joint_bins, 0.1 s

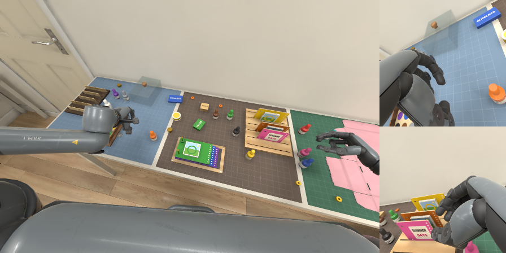R joints -34 47 35 105 116 -55 -3, 405 -475 159, 29 79 -54, 95 -29 9, 21, tips 17 28 124, 25 66 125, 6 66 124, -13 40 67. L joints 70 99 -111 140 16 -53 106, 454 282 128, 0 -1 -100, -97 -24 0, 15, tips 17 -24 107, 26 -68 109, 6 -44 75, -13 -40 66. Torso joints 698. Base. Head 4 56. Camera 121 4 640, 56 4 -83, 7 -100 0

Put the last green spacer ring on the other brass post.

128 128 128 128 128 128 128 54 128 128 128 128 128 128 128 128 128 128 128 128 126 135 130 124 136 126 134 39 128 128 128 128 128 128 128 128 128 128 128 128 128 128 128 128 128 128
